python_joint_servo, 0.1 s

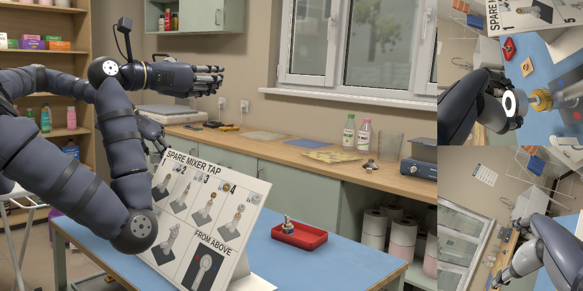R joints 45 16 -21 142 -3 -96 127, 521 -141 503, 79 60 11, 61 -78 -16, 96, tips 15 -12 123, 21 106 124, 4 106 125, -13 107 122, -28 104 102. L joints 99 60 -105 117 61 -43 0, 555 205 214, 43 24 -87, -48 88 0, 51, tips 15 -14 124, 24 -80 125, 7 -80 125, -10 -43 56, -22 -42 51. Torso joints 737. Base. Camera 81 -1023 527, 49 85 -21, 87 -49 3
right.servo_j([0.792, 0.279, -0.367, 2.473, -0.054, -1.668, 2.214])
right.gripper.move(0.096)
right.move_thumb(0.015, -0.012, 0.123)
right.move_index(0.021, 0.106, 0.124)
right.move_middle(0.004, 0.106, 0.125)
right.move_ring(-0.013, 0.107, 0.122)
right.move_little(-0.028, 0.104, 0.102)
left.servo_j([1.726, 1.051, -1.841, 2.050, 1.061, -0.753, 0.002])
left.gripper.move(0.051)
left.move_thumb(0.015, -0.014, 0.124)
left.move_index(0.024, -0.080, 0.125)
left.move_middle(0.007, -0.080, 0.125)
left.move_ring(-0.010, -0.043, 0.056)
left.move_little(-0.022, -0.042, 0.051)
torso.move(0.737)
base.move(0.000, 0.000, 0.000)

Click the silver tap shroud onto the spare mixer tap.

right.servo_j([0.792, 0.278, -0.367, 2.474, -0.054, -1.669, 2.214])
left.servo_j([1.708, 1.055, -1.842, 2.060, 1.039, -0.744, 0.020])
left.gripper.move(0.036)
left.move_thumb(0.018, -0.049, 0.115)
left.move_index(0.022, -0.062, 0.122)
left.move_middle(0.006, -0.063, 0.121)
left.move_ring(-0.010, -0.044, 0.055)
left.move_little(-0.021, -0.042, 0.051)
